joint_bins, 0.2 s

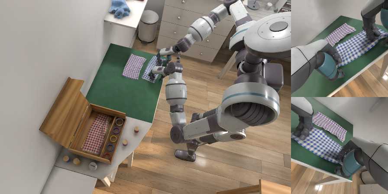R joints 66 79 -90 125 18 -49 81, 501 -359 25, -2 1 -100, 100 -5 -2, 30, tips 21 33 153, 30 83 155, 6 83 154. L joints 39 7 -62 110 -6 -93 55, 507 -181 25, -3 0 -100, -99 12 3, 30, tips 21 -33 153, 30 -83 154, 5 -83 155. Torso joints 521. Base. Camera 440 741 1328, 7 -49 -87, -95 -29 9

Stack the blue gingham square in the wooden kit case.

128 128 128 127 127 128 128 64 128 128 128 128 128 128 128 128 128 128 128 128 127 128 129 128 64 128 128 128 128 128 128 128 128 128 128 128 128 128
